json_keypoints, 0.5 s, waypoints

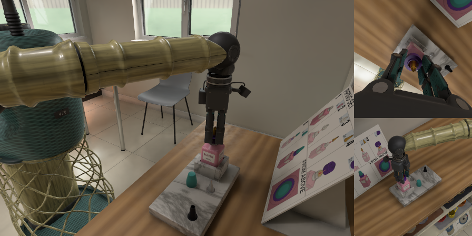R 795 91 161, 1 0 -100, 34 -94 0, 38. Camera 981 -427 488, -46 76 -46, 86 51 0
{"arm": {"points": [793.9, 91.7, 280.9, 784.7, 118.4, 160.8, 804.3, 64.3, 161.0]}}

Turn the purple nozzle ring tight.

{"arm": {"points": [793.2, 91.1, 280.6, 811.4, 111.4, 160.8, 777.5, 70.9, 160.4]}}
